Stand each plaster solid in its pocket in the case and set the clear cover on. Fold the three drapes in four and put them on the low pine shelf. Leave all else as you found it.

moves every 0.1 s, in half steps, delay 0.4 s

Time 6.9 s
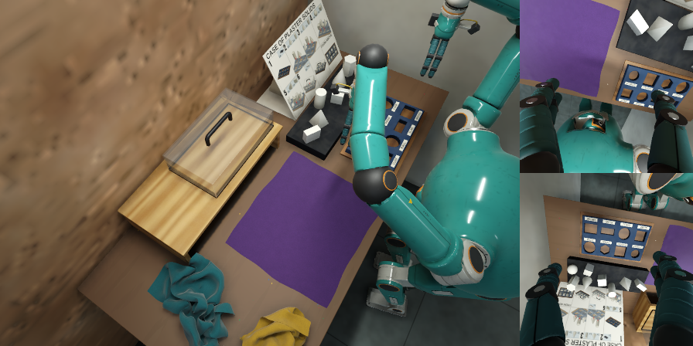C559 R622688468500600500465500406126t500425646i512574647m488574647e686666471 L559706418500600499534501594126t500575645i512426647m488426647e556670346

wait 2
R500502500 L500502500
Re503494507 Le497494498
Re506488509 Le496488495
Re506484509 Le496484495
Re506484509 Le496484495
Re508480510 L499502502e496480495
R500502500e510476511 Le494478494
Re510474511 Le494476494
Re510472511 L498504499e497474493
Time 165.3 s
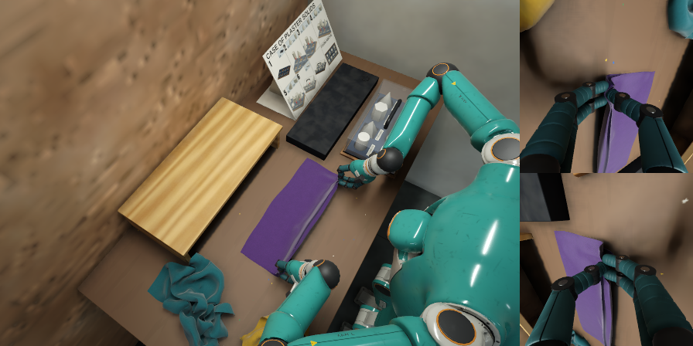C559 R562769407460588525575547453000t500494644i512503646m488502644e627693449 L510771323460588526426452547000t500508644i512495646m488495645e501675256

L502502499500500500500
L500500500
hold
Rt500520488m500486493 Lt500480488
Rt500511494i500492495m500495497 Lt500489493i500509495m500506496
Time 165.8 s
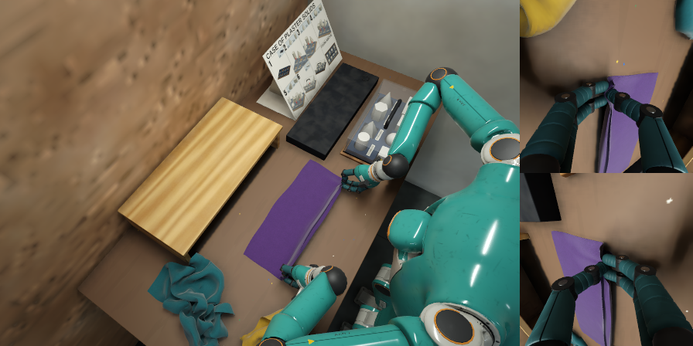C559 R565772405458587527574550454000t500494644i512503646m488502644e628697448 L513773321458586527427450546000t500508644i512495646m488495645e500679257

Rt500492500i500511500m500512501 Lt500507499i500491499m500490500
Rt500479502i500523501m500521502 Lt500520502i500480501m500479502
Rt500476502i500525501m500524502 Lt500522502i500477501m500477502
Rm500517501 Lt500516502m500484502
Rt500493500i500508500 Lt500506500i500492500m500493500
Ri500502500m500503500
hold
Li500497501m500498501
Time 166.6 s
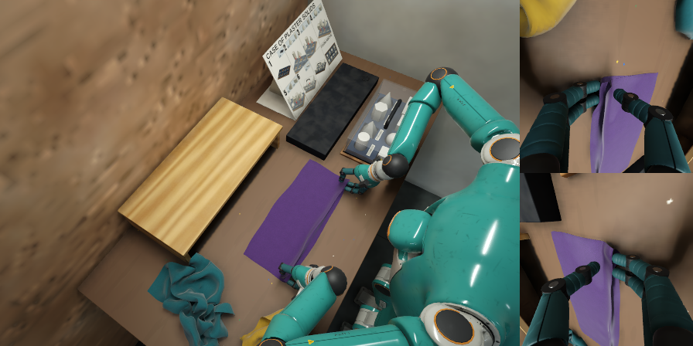C559 R565772405458587527574550454025t500478645i512521647m488520646e628697448 L513773321458586527427450546027t500523645i512480646m488479646e500679256

hold
Lm500497501
Li500497501
R503498498 L503502498i500496501
R508498495 L508500495
R513496494e500496500 L514498491m500497501
R516494492e501496502 L515496490m500497501
R515492490e503500501 L514494489i500497500
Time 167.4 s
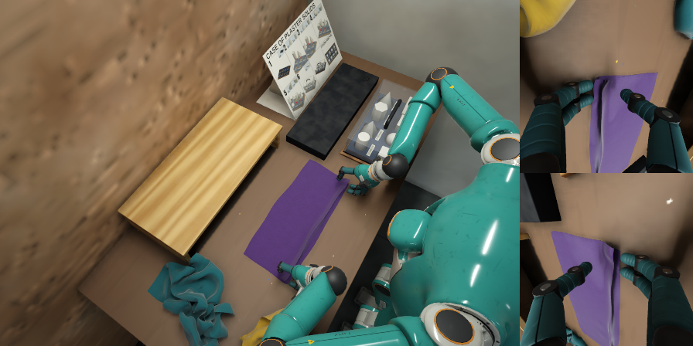C559 R565772405458587527574550454040t500471645i512528647m488528646e628697448 L513773321458586527427450546039t500529645i512473646m488473646e500679256

R512490490499500503500e509506499 L515492490499498498500i500499500m500501500
R506486487498500501500e529548494 L512488493498498497500i500501499
R506484494498500497500e557592485 L510486496498500497500i500502499m500502499e500478504
R503482501498500497500e563610472 L509484504499502494500e499446536
R500478504498502497500e555612460 L505480504496502493500i500501500e505404572
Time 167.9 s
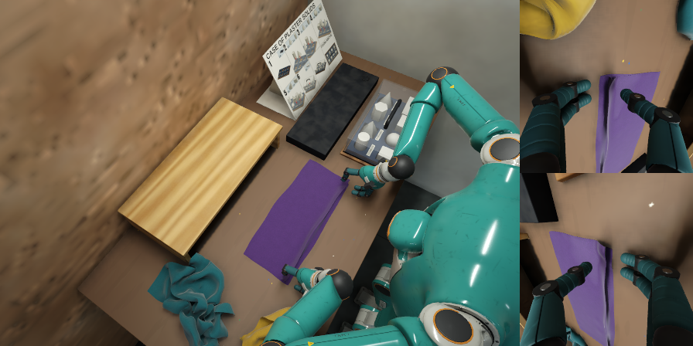C559 R568770403458587527573550454040t500471645i512528647m488528646e629697449 L517772319458587527427450546042t500529645i512470647m488470647e500679255

R501480506497502495500e538596455 L501480502496500493500e515390588
R501480506499502494500e520572461 L499478498496498493500e526396583
R502480503500502496500e502550470 L501478497494500494500e530412571
R501478502498500497500e494532480 L502478499494500494500e533424557
R500480500497500495500e488516489 L501480497496500493500e528442534
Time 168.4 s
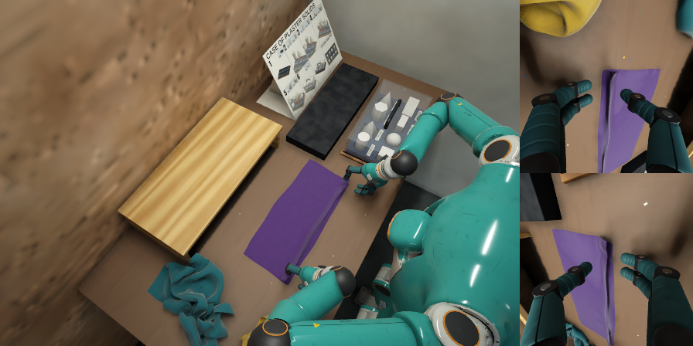C559 R570765401462589524575545452040t500471645i512528647m488528646e641719443 L519767318462589525425455548040t500529645i512472646m488472646e501667263

R502478499497500495500 L500478500497500495500e522456509
R501478497499500494500 L502480499496500493500e516468492
R501480497499500494500e479480511 L502482499496500493500e511474488
R500484500497500495500e483476515 L500482500497500495500e511478488
R503490501497500495500e488478515 L501486502e506486491
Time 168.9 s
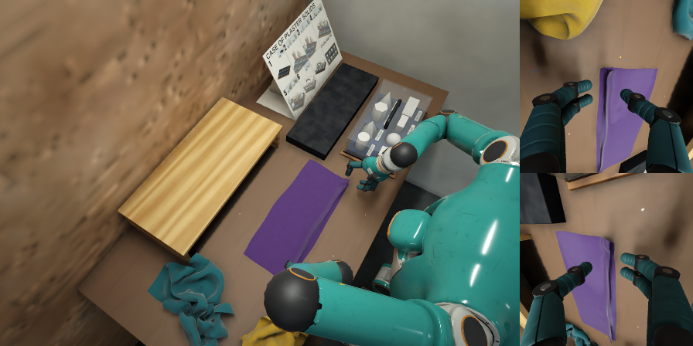C559 R571760402466592521578539451040t500471645i512528647m488528646e643732436 L519761317467592521422461549040t500529645i512472646m488472646e508644279

R500492500e492484510 L501492502499500498500e503492493
Le502496499
hold
hold
R491496496499492498500t500498500i500502500m500502500e490488504 L501496502501494497500t500502500i500498500m500497500e501498494
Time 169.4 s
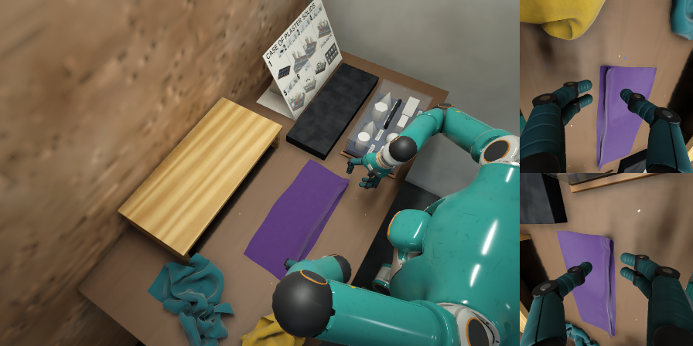C559 R571755401471594519579535450040t500471645i512528647m488528646e638727439 L519757317471594519421465550040t500529645i512472646m488472646e512638277

R483494492499486494500t500493500i500507500m500507500e475476509 L502494503499486494500t500507500i500493500m500493500e499498491
R473490486501478490500e458464512 L503492508499478491500e500500488
R463488483501472487500e446456512 L504490510500472488500e498502485
R461486482500468486500i500502500e445452511 L504488510500470486500e498502482
R462488481499468487500e446452508 L504488510500470486500e496506482
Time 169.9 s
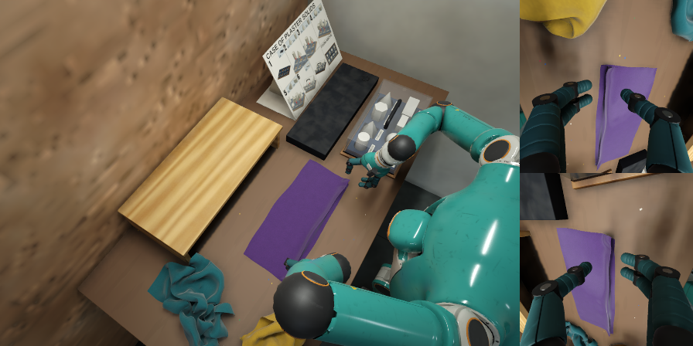C559 R570754401471594517582533453042t500470645i512529647m488529646e637725440 L519756317472594518418467547042t500530645i512471646m488471646e512637276

R462486481499470487500e448456504 L505488508500470486500e494510480
R462486484500470488500e448466497 L505488508499470487500e492514479
R461488482500468488500e448464492 L504488510499470487500e490516480
R462492481500468486500e447462491 L504492510500468486500e488520481
R461488480500468488500e448468485 L505490511500468486500e491520482
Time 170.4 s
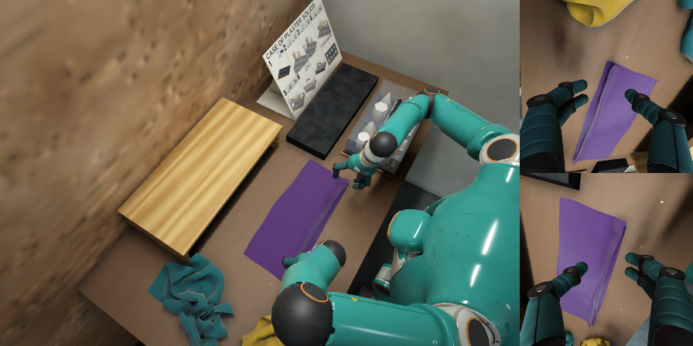C559 R560751396479597510595523477054t500464645i512535647m488535646e623714442 L520753320479597511405477523053t500536645i512465646m488466646e512638272

R462492477500470488500 L506492510500470488500
R454492472501470490500 L509494511501470490500
R446492467500468493500 L509494514500468493500
R442496461500466496500 L510496515499468494500
R442500456501466497500 L512498516500468496500
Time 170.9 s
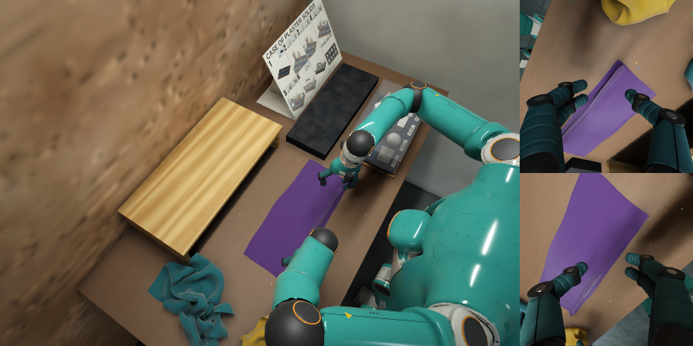C559 R549748391489599505599510506054t500464645i512535647m488535646e608704440 L522750323490599505401490494053t500536645i512465646m488466646e509642267

R441502455499468498500 L515500517500466496500
R441502452499468498500 L515502517500466496500
R441502452501466497500 L513502518500468496500
R441504452501466497500 L514502519500468496500e503498527
R439504451499466498500 L516502518501466497500e504494526
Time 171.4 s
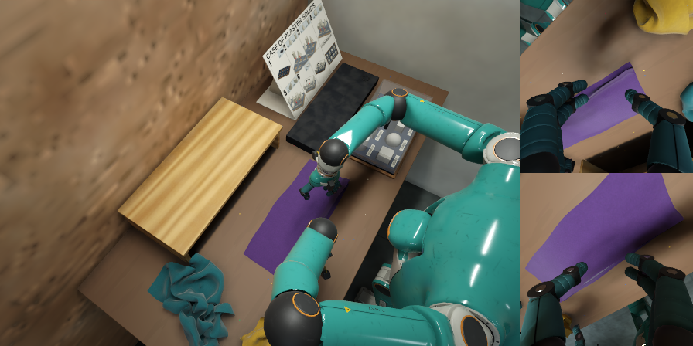C559 R534747380495600502593504537054t500464645i512535647m488535646e592701430 L525749327494600502407496464053t500536645i512465646m488466646e509643270

R440504453500468500500 L515502517501466497500e503498524
R442504453502468499500 L515502517500468496500e502498522
R442504453501468497500 L515502517500470496500e511486529
R452500462500474500500 L514500515500476496500e530460545
R469502473500480500500 L511500510501482497500e546446554
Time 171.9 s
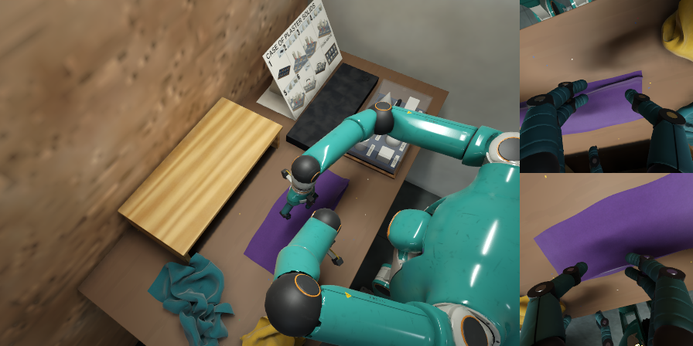C559 R517748367498600500577501564054t500464645i512535647m488535646e577698415 L529750331497600501423498436053t500536645i512465646m488466646e509643277

R485504488 L503502505500488500500e531464535
R493496497
hold
L500500500
hold
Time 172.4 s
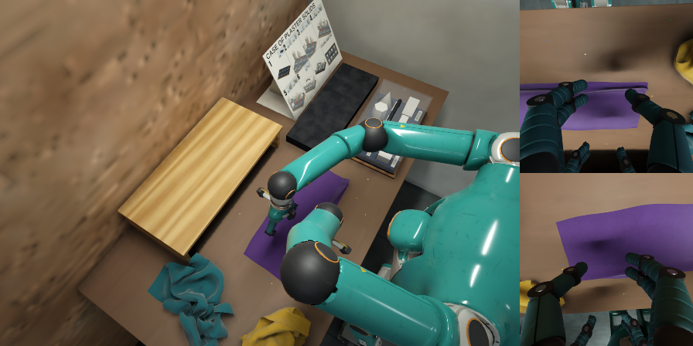C559 R505749357501600500559499581054t500464645i512535647m488535646e568695397 L533750335500600500441500420053t500536645i512465646m488466646e515636288

B502496500
B505489500
B508481500
B511475499
B513471499
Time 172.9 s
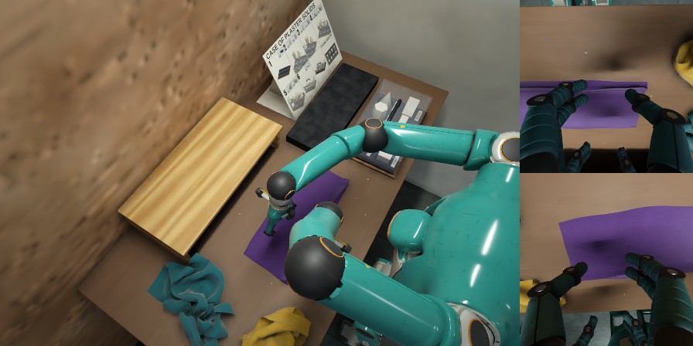C559 R505748357500600500559500581054t500464645i512535647m488535646e567694397 L533750335500600500441500419053t500536645i512465646m488466646e517634289

B514469499
B513469500
B512472500
B510477499
B507483499
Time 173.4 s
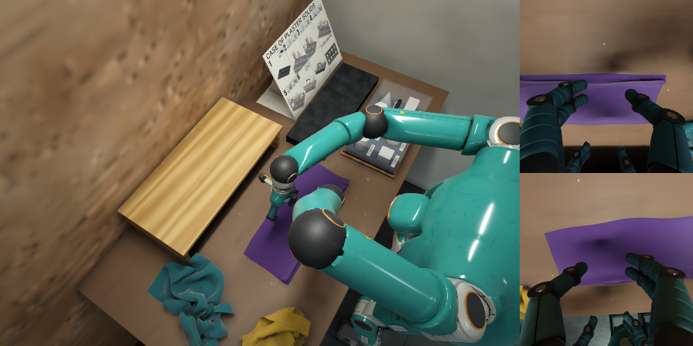C559 R507748371500600500559500580054t500464645i512535647m488535646e569694408 L535750349500600500441500419053t500536645i512465646m488466646e518634301

B504491500
hold
hold
hold
hold
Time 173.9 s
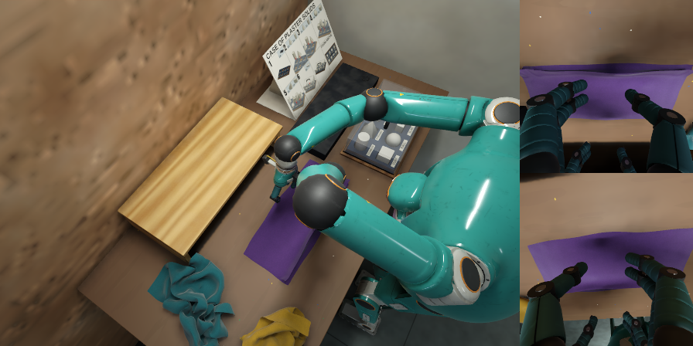C559 R509749385500600500560500580054t500464645i512535647m488535646e572694424 L537750363500600500441500419053t500536645i512465646m488466646e520634317

hold
hold
hold
R500512500 L500512500500502500500
R501526502 L500524500500506500500
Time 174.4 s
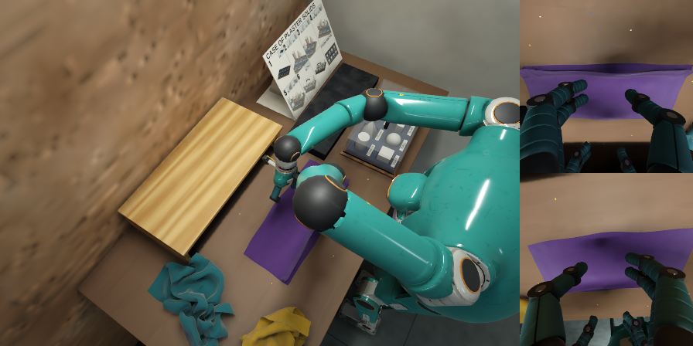C559 R509748385500600500559500580054t500464645i512535647m488535646e572694424 L537750363500600500441500419053t500536645i512465646m488466646e520634317

R503540501 L498538501500510500500e498516527
R503546501 L497548502500512500500e503520543
R503554501 L499554503500512500500e509518551
R502556503 L499554503500512500500e517516560
R502550503 L499550503501512502500e532510570
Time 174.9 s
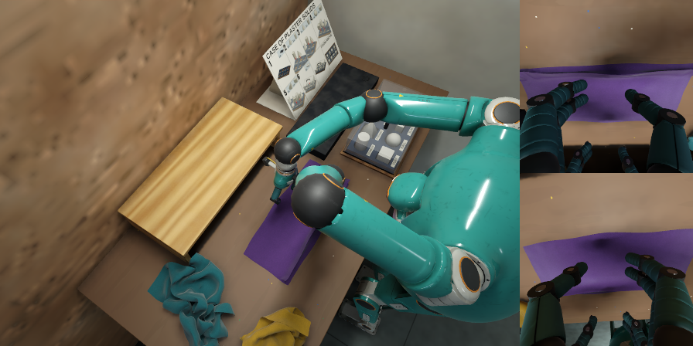C559 R509752385501600500560500580054t500464645i512535647m488535646e572696424 L537754363500600500439500421053t500536645i512465646m488466646e520636319

R504552500 L498552501500512500500e539512577
R502540499 L498540501500510500500e533512560
R501532502 L498530501500506500500e515516535
R498514501 L498512501e507508515
R502506499 Le500504504
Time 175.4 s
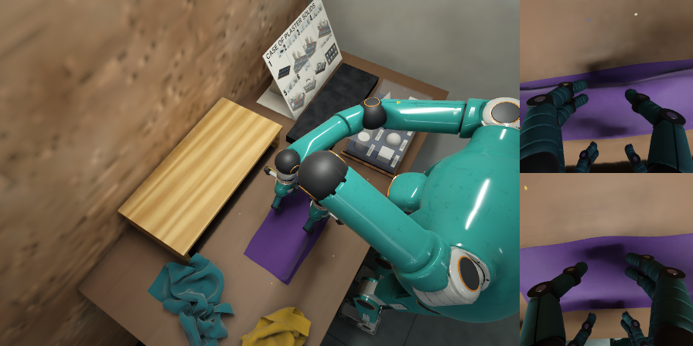C559 R510767386501600500559499580054t500464645i512535647m488535646e574703424 L536768363500600500430500429053t500536645i512465646m488466646e524640334

L500500500
hold
hold
hold
R500502500 L498502501
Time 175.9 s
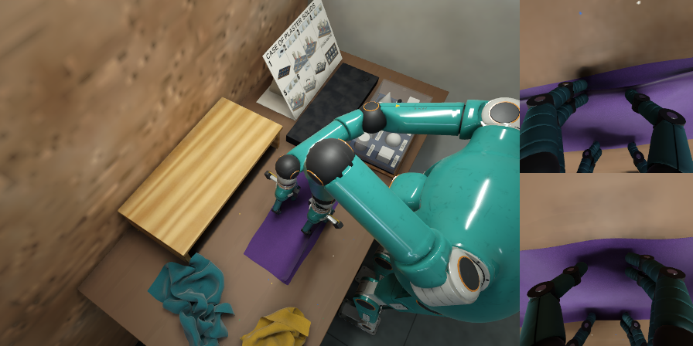C559 R511773386501600500559499580054t500464645i512535647m488535646e574706423 L536774363500600500427500432053t500536645i512465646m488466646e528643343

R500504500 L498504501
R500508500 L500504500
R500508500 L500504500
R500508500 L499506503
R500508500 L498506501
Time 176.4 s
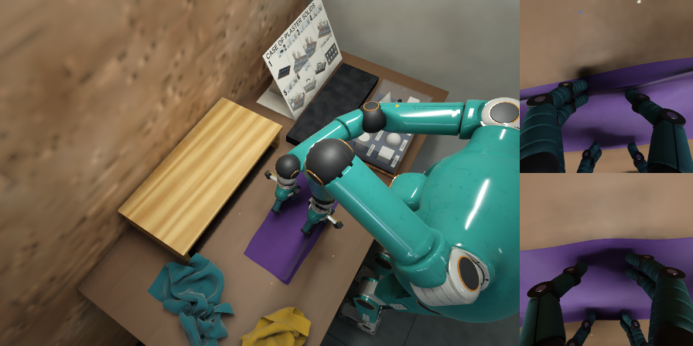C559 R511773386500600500559500580054t500464645i512535647m488535646e574706423 L536774363500600500427500432053t500536645i512465646m488466646e528643343

R500508500 L500506500
R500506500 L500504500499502498500
R500506500 L500504500
L499504498500500500500
Lm500499501
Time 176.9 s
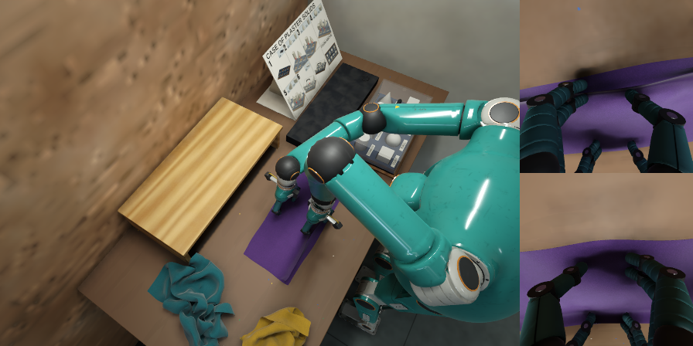C559 R511775386500600500559500580054t500464645i512535647m488535646e574707422 L536775364500600500427500432053t500536645i512465646m488466646e529644345

R500506500498498501500
Lt500500501
Lm500498501
Rt500505500i500495500m500495500 L498502501t500495500i500505500m500505500
L498504501
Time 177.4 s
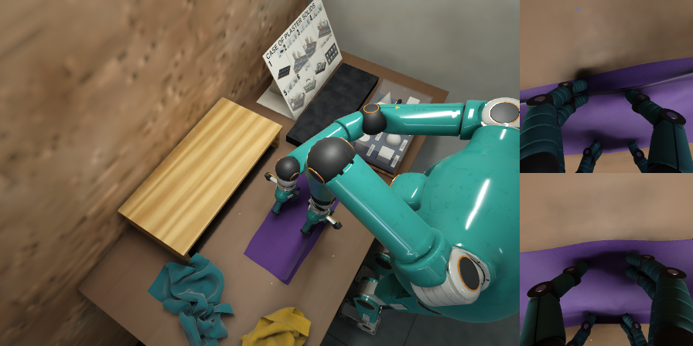C559 R511775386500600501559499581054t500464645i512535646m488535646e574707422 L536775364501600500427500432053t500536645i512465646m488466646e529644345

Rt500505500 Lt500495500
Rt500505500i500496500m500496500 Lt500495500i500505500m500505500
Rt500505500i500496500m500496500 Lt500495500
Rt500505500m500496500 L499506498t500495500i500504500m500504500
Rt500505500i500496501m500496501 Lt500495500i500504500m500504500
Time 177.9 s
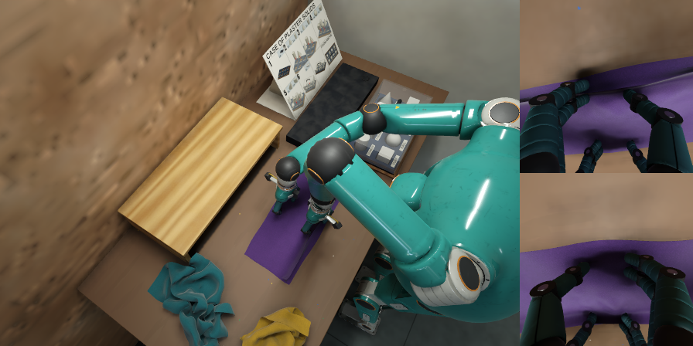C559 R511775386500600501559499581048t500468645i512533646m488533646e574708422 L536775364501600500427501432047t500532645i512468646m488468646e528645344

Rt500505500i500496501m500496501 Lt500495500i500504500m500504500
Rt500505500m500496500 L500504500t500495500i500504501m500504501
Rt500505500i500495500m500495500 Lt500494500i500504501m500504501
Rt500505500i500495500m500495500 Lt500494500i500505500m500504500
Rt500505500m500495500 Lt500494500i500505500m500505500
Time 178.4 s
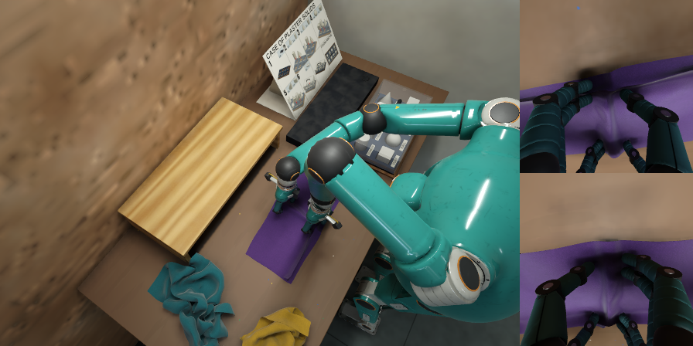C559 R511775386500600501559499581037t500475645i512529646m488529646e574708422 L536775364501600500427500432037t500528646i512473646m488473646e529644345

Rt500505500i500496500m500495500 L496506498t500494500i500505500m500505500
Rt500505500i500496500m500495500 Lt500494500i500505500m500505500
R500508500t500505500i500496500m500496500 Lt500494500i500505500m500505500
Rt500505500i500496500m500496500 Lt500494500i500505500m500505500
Rt500505500m500496500 Lt500494499i500505500m500505500
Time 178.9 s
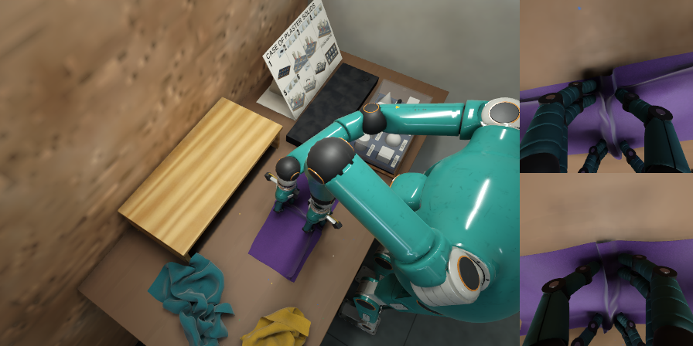C559 R511775386500600500559500581024t500482645i512524646m488523646e574708422 L536775364501600500427500432025t500521646i512479647m488478646e529644344

Rt500505500i500497501m500496501 Lt500494499i500505500m500505500
Rt500505500i500497501m500496501 L501504502t500494499i500505500m500505500
Rt500505500i500496500m500496500 L500504500t500495500i500505500m500504500
R500506500t500505500i500495500m500495500 Lt500495500i500505500m500505500
Rt500505500m500494500 L499506498t500494500i500505500m500505500
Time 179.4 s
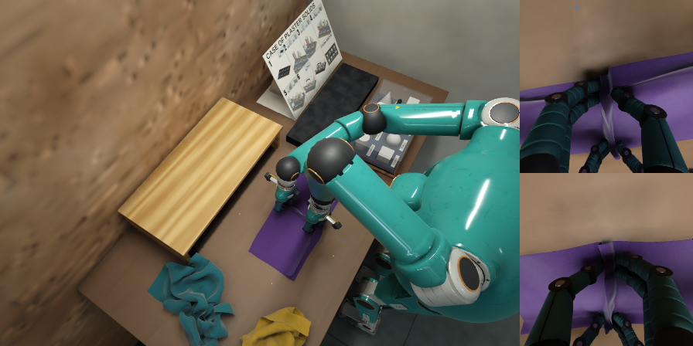C559 R510775385500600500559500581012t500489645i512519646m488518646e574708422 L535775364500600499427500432012t500514646i512486647m488485646e529644344

Rt500500499i500495500 Lt500499500i500506500m500506500
R499508503i500495500m500494500 Lt500500499i500501499m500506499
Rt500499499i500495500m500493499 Lm500507499
Ri500495500m500497500 L498506497m500504499
Ri500495500m500500499 Lt500488495i500509497m500508497
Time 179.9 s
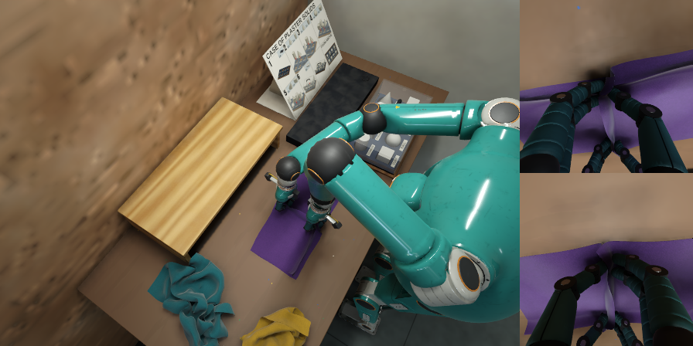C559 R510775385500600500559500581003t500494646i512515647m488514647e574708422 L536775364500600500427500432004t500510647i512489647m488489647e528644344

Rt500501500i500494500 Lt500479490i500516494m500514493
R500506500i500499500m500499500 Lt500473485i500521490m500519490
R500506500t500510496i500493497m500491497
Rt500519490i500486493m500484494 L500506500
Rt500525485i500480490m500479490
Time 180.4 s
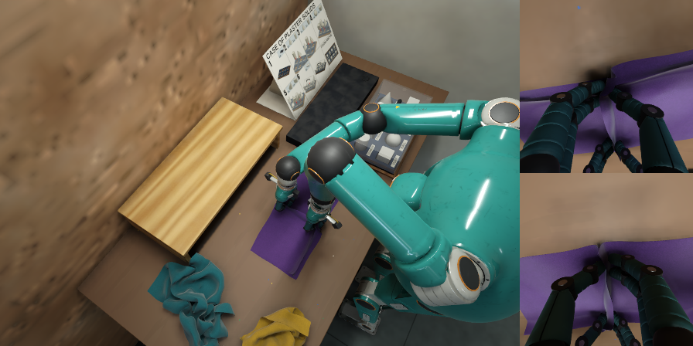C559 R511775386500600500559500581002t500491646i512510647m488511647e574708422 L536775364501600500427500432002t500511646i512491646m488492647e529644344

R500508500
hold
hold
hold
R500510500
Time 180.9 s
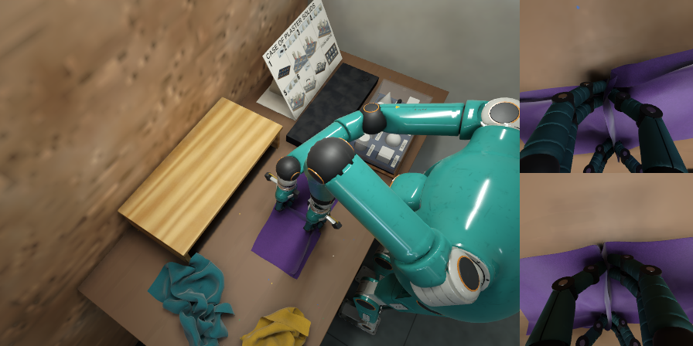C559 R510775386500600500559500581000t500493645i512509646m488509646e574708423 L535775364500600500427500432000t500509645i512493646m488493646e529645345

hold
R501508502
L500508500
L500506500
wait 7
Le491508494
hold
R500508500
hold
hold
hold
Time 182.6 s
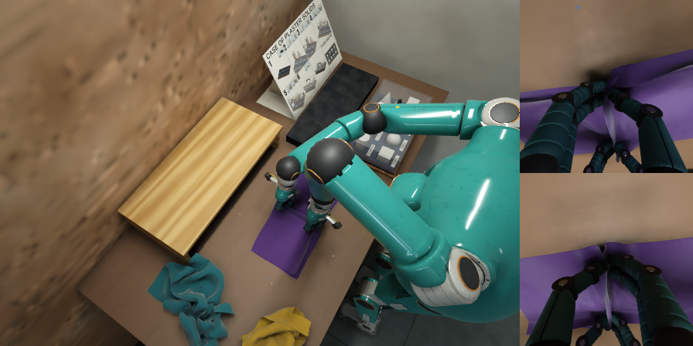C559 R511775386500600500559500581000t500492645i512509646m488509646e575708422 L535775364500600500426500432000t500509645i512493646m488493646e528645344

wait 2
R500500500 L502498499
R501492502 L502490499
R499480503500502500500 L501480497501500502500
R498468501 L501472497
R501466502 L502470499
R501468502 L502468499
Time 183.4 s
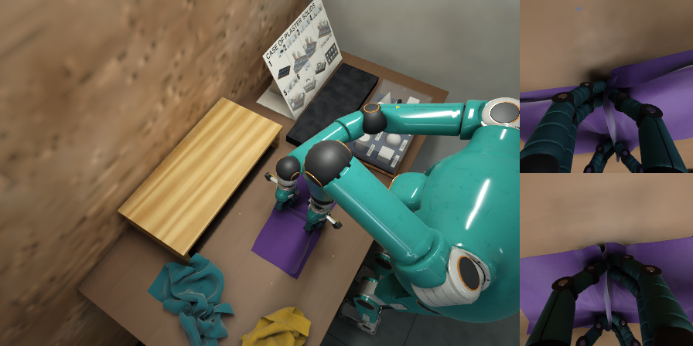C559 R511775385500600500559500581000t500492645i512509646m488509646e575707422 L536775364501600500426500432000t500509645i512493646m488493646e527645343

R501468502502502499500 L501468497
R499468503502504499500 L499468498500502500500
R502468503499506498500 L499468498500504500500
R503468505499506498500 L501468497
R500468504500506500500 L499468498500504500500
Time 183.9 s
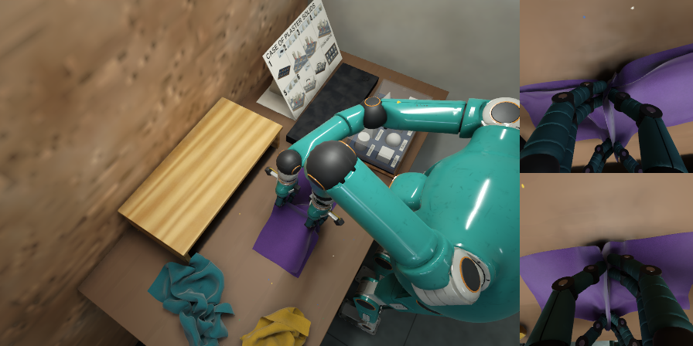C559 R511766386500600500559500580000t500492645i512509646m488509646e574704425 L536767364500600500427500432000t500509645i512493646m488493646e528639338

R500468504500506500500 L499468498
R502470503500506500500 L499468498499504498500
R502468506500506500500 L499468498
R500468504500506500500 L499468498500504500500
R500468504500506500500 L498468497
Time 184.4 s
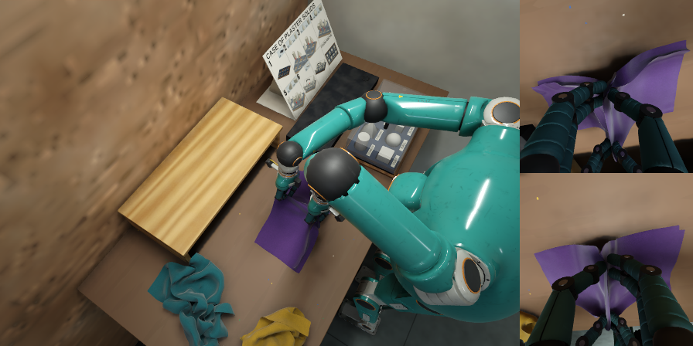C559 R511756387500600500564500577000t500492645i512509646m488509646e574699426 L535757363499600501424500434000t500509645i512493646m488493646e527633330

R502468506502506499500 L498468497500504500500
R502470506500506500500 L499468498
R500476504500504500500 L499474498
R500482504 L499482498500502500500
R499492503499502498500
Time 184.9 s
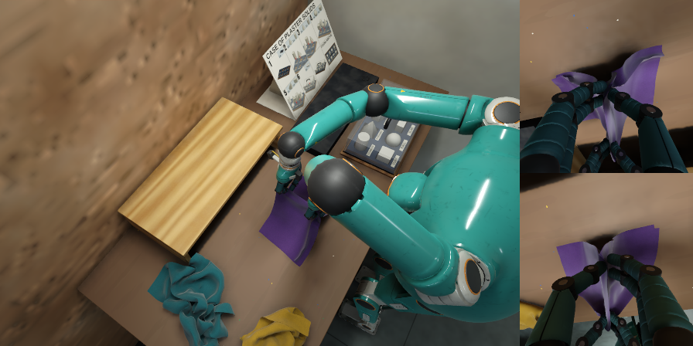C559 R512747388500600500568500573000t500492645i512509646m488509646e574694428 L534748363499600501423500437000t500509645i512493646m488493646e526628321

L502498499
hold
hold
hold
hold
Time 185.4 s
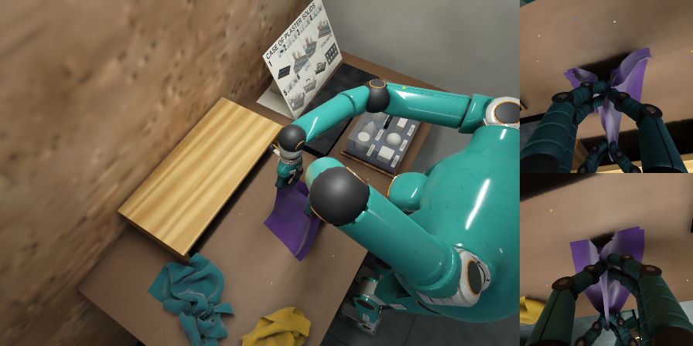C559 R512742388501600500570500571000t500492645i512509646m488509646e573691429 L534743363499600501421500438000t500509645i512493646m488493646e527625316

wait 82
R502488503501504502500 L499490498497504499500
R503474505501508502500 L497476499497508499500
R504460510500512500500 L494460502500512500500
R506452513502518499500 L491450501500514500500
R507446515502518499500 L491446501500516500500e494496454
R509446514500518500500 L491446501500516500500e487506454
R510448515500518500500e506460517 L488446503500516500500e493504462
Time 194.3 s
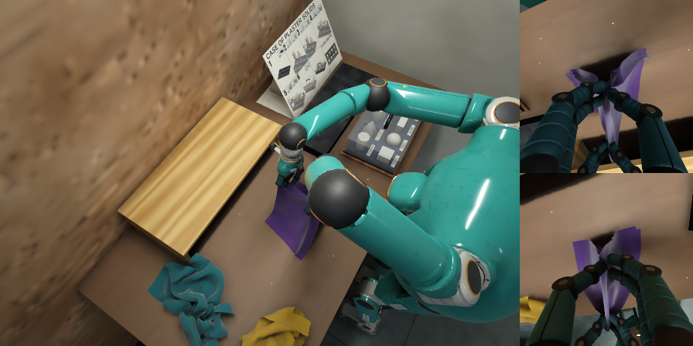C559 R512739389500600500572500569000t500492645i512509646m488509646e574690430 L534740363500600500420500441000t500509645i512493646m488493646e527625314

R512450519500520500500e510448520 L485448507497516499500
R514446522501520502500e516446521 L485448514498518501500
R516458525500522500500e515464524 L486458516499520503500
R515466524499528503500 L486466516500524504500
R514472522500530504500 L486472519502526506500
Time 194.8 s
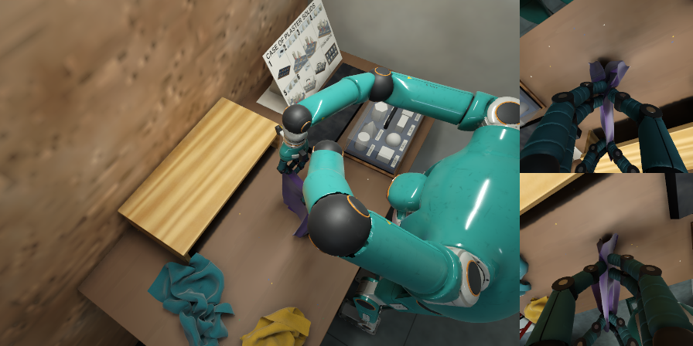C559 R515725392500600500583500556000t500492645i512509646m488509646e574681434 L531726363500600500412500453000t500508645i512493646m488493646e525624302

R514474522502532506500 L487474520503528508500
R515478524502532506500e523476526 L487478520503530508500
R516480525500532507500e527468528 L487480520501528509500
R517480527500532507500e527474528 L486480523501528509500
R518482529502532506500 L484482524502530506500
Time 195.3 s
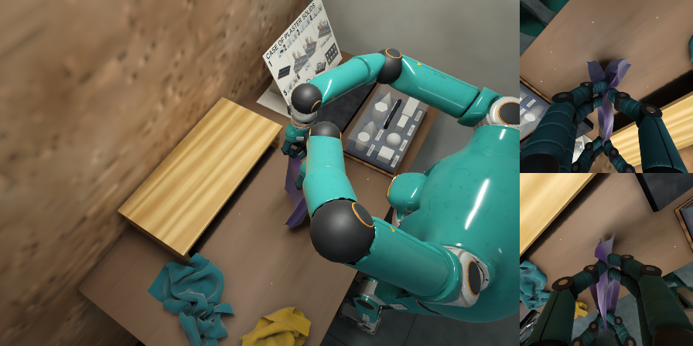C559 R518714399497600501594502535000t500492645i512509646m488509646e579672440 L527715368497600500404497472000t500508645i512493646m488493646e526623300

R515482528502534506500 L483482525502530506500
R513482527500534507500 L483482525503528508500
R511480529500532507500 L484482524503528508500
R508480528502532506500 L482482523501528509500
R505480527502530506500 L482480523501528509500
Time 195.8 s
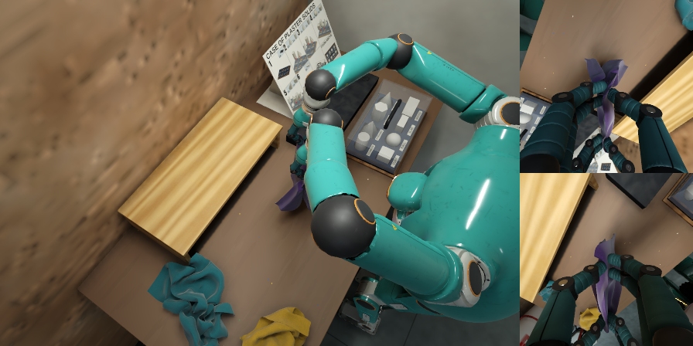C559 R523708406491599504599509505000t500492645i512509646m488509646e586666448 L523709374490599503400490500000t500508645i512493646m488493646e526623302

R502476529503524512500 L479476530503522512500
R501474532505518516500 L475472535506516517500
R498472534506514517500 L473470536507514519500
R493472533507514519500 L470470535507512519500
R489472531507514519500 L470470535506512520500
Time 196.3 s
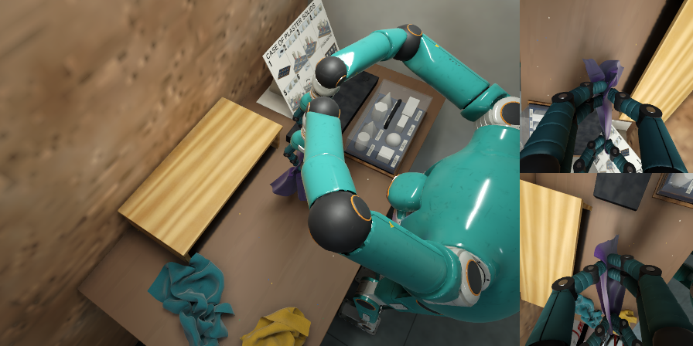C559 R525702413486599509595516474000t500492645i512509647m488509646e591662452 L518704381485599508405483527000t500508645i512493646m488493646e526624304

R486472530505514518500 L469470534506512520500
R483472532505514518500 L468470535506512520500e510492512
R480474532507512519500 L465474534507514519500e510492512
R475478532507510519500 L462478534507512519500e505496511
R470480531507510519500 L459480533507508519500
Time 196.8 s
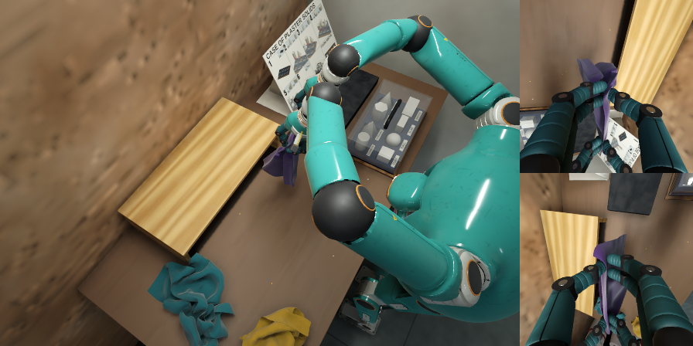C559 R524695422471594518586534462000t500492645i512509647m488509646e597659457 L510696391470594516414466539000t500508645i512493646m488493646e527623309

R465482534508506516500 L457482532509504518500
R460484535510502515500 L454486532510500515500
R458490534510500515500 L454490532510500515500
R454494532510500515500 L453492530510500515500
R452496533509500514500 L452494528510498515500
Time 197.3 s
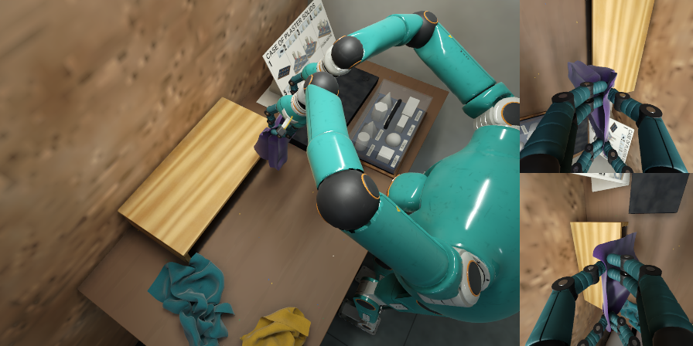C559 R517688431458587527574550455000t500492645i512509646m488509646e599657458 L500689402457586526427450546000t500508645i512493646m488493646e529622313

R451496531510500512500 L449496528509498514500
R451498531511500514500 L450496529510498512500
R451498531510498515500 L450496529511498514500
R451498531509498514500 L452498528510500515500e499512524
R451498531509500514500 L450498529510500515500e499514524
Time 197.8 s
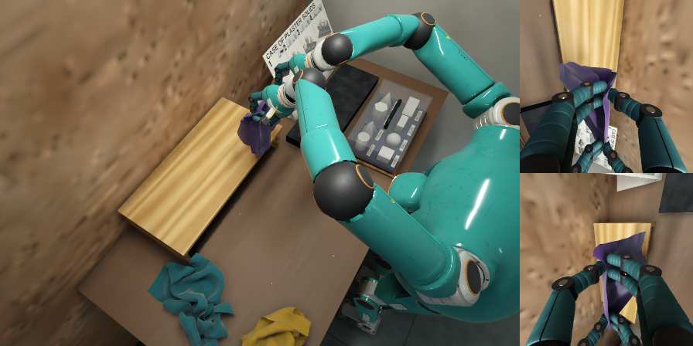C559 R505685440447578534566563458000t500492645i512509646m488509646e598658457 L488686411446577533435436542000t500508645i512493646m488493646e528625318

R453500530509500514500 L450498529510500515500e497518525
R453500530509500514500 L452500528509498514500
R451504531509500514500 L452502528509498511500
R449506532507500512500 L450506529508500509500
R450504529506498510500 L447504529506500510500
